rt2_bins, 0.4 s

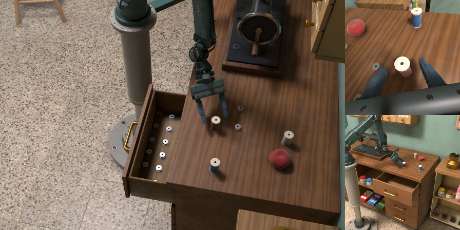R 505 15 832, 75 -20 -63, -26 -97 0, 66. Camera 1182 -608 2087, -49 33 -81, 55 83 0

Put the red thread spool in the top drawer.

0 136 126 116 128 128 128 102
